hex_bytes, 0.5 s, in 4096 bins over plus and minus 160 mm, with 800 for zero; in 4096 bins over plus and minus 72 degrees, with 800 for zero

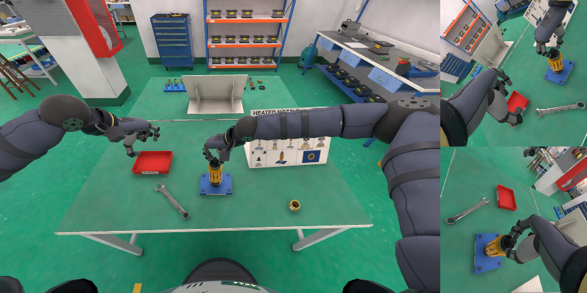R -19 484 367, 0 100 0, -86 0 51, 30, tips 15 24 124, 24 69 125, 7 69 125, -10 41 66, -21 39 60. L -238 377 337, 0 100 0, -49 0 -87, 38, tips 15 -10 114, 15 -83 115, 7 -44 74, -10 -40 66, -21 -39 60. Base. Head 0 48. Camera 685, 0 74 67, 100 0 0

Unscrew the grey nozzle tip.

7FF80A8007F57FDD4BAEF800800800800800800800800800800800800800800800800800800800800800999800800800800800800800800800800800800800800800800800800800800
